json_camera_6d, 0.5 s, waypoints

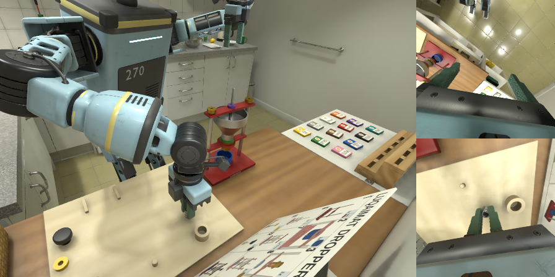R -51 183 536, -7 82 56, 59 49 -64, 15. L 97 -377 818, -6 83 56, 48 -46 74, 110. Base. Camera 488, 6 -83 -56
{"right": {"position": [-0.051, 0.183, 0.536], "rotation": [0.802, -0.290, 0.522, 0.594, 0.486, -0.641], "gripper": 0.015}, "left": {"position": [0.097, -0.377, 0.818], "rotation": [-0.872, -0.318, 0.371, 0.485, -0.462, 0.743], "gripper": 0.110}, "base": [0.000, 0.000, 0.000]}

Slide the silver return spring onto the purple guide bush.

{"right": {"position": [-0.035, 0.100, 0.505], "rotation": [0.802, -0.293, 0.521, 0.594, 0.484, -0.643], "gripper": 0.009}, "left": {"position": [0.097, -0.377, 0.818], "rotation": [-0.872, -0.319, 0.371, 0.485, -0.462, 0.742], "gripper": 0.110}, "base": [0.000, 0.000, 0.000]}
